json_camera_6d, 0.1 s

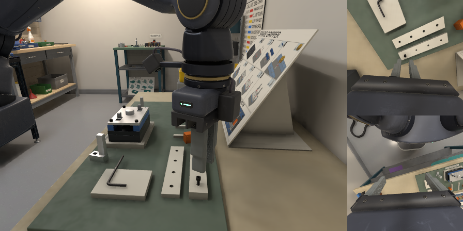R -373 -122 180, 1 93 36, 31 -34 89, 110. L 48 70 351, 1 93 36, 55 -30 78, 20. Base. Camera 266, -1 -93 -36
{"right": {"position": [-0.373, -0.122, 0.180], "rotation": [-0.951, -0.102, 0.293, 0.310, -0.342, 0.887], "gripper": 0.110}, "left": {"position": [0.048, 0.070, 0.351], "rotation": [-0.835, -0.191, 0.516, 0.550, -0.303, 0.778], "gripper": 0.020}, "base": [0.000, 0.000, 0.000]}

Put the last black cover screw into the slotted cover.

{"right": {"position": [-0.373, -0.122, 0.180], "rotation": [-0.951, -0.101, 0.293, 0.310, -0.341, 0.887], "gripper": 0.110}, "left": {"position": [0.047, 0.073, 0.352], "rotation": [-0.834, -0.191, 0.518, 0.552, -0.303, 0.777], "gripper": 0.020}, "base": [0.000, 0.000, 0.000]}
